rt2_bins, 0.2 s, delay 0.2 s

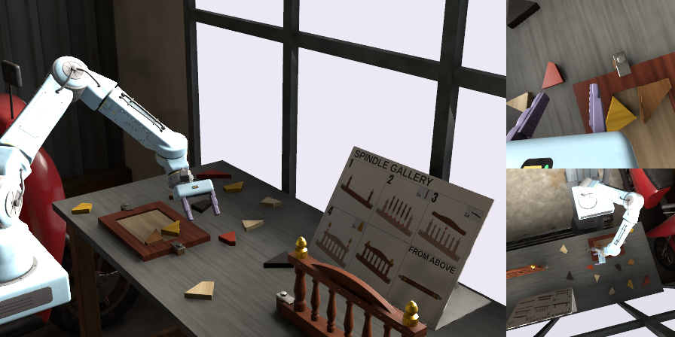R 545 -49 75, -9 -64 -76, -99 13 1, 66. Base. Camera -261 -1470 842, 54 76 -36, 81 -58 -1

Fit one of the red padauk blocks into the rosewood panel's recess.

0 135 125 123 122 128 143 20 128 128 128
